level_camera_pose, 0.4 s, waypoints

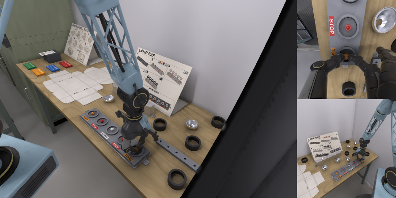R -29 586 469, 3 100 4, 68 -5 73, 8, tips 0 -17 175, 30 96 175, 0 15 177, -30 96 175. Camera 1487, 2 58 82, 100 -4 0
R493646367503600504568495573008t500500500i500500500m500500500r500500500

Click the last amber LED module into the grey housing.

R492650367508599509568488573000t500520491m500471485r500499500
